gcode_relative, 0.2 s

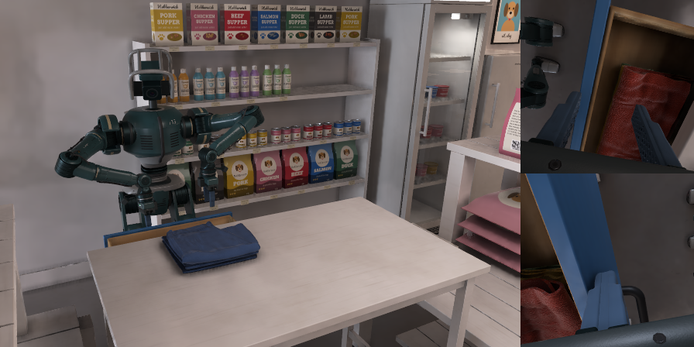R 351 -129 851, 25 1 -97, -97 -1 -25, 0. L 400 128 951, 1 1 -100, 100 0 1, 56. Base. Camera 2165 -516 1723, -84 43 -33, 45 89 1

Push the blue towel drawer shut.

T1 G91 G1 X17.0 Y-0.1 Z-0.7 A-0.1 B-2.6 C0.0 S0.5
